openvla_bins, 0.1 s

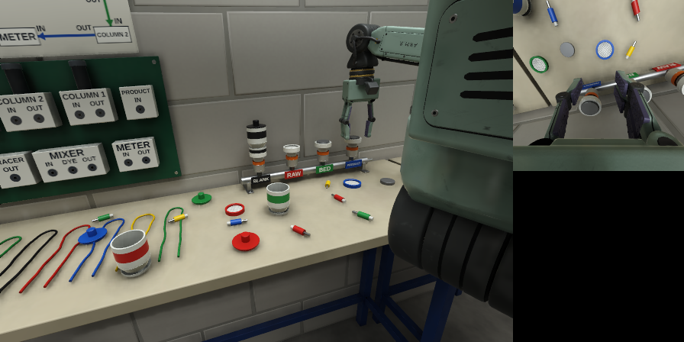R 300 -117 706, 7 93 36, -100 6 3, 54. Base. Camera 316, -7 -93 -35

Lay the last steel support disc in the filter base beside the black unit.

143 137 123 130 133 130 115 128 128 128
